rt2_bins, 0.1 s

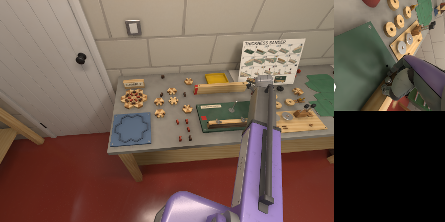R 671 -113 48, -51 19 -84, 34 -85 -39, 13, tips 15 25 122, 15 70 123, 6 37 87, -9 31 78, -18 32 70. Base. Camera 27 196 781, 57 20 -80, 33 -94 0

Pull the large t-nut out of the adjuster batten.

0 128 128 128 126 128 126 227 128 130 128 128 126 128 128 128 128 128 128 128 128 128 128 128 128 128
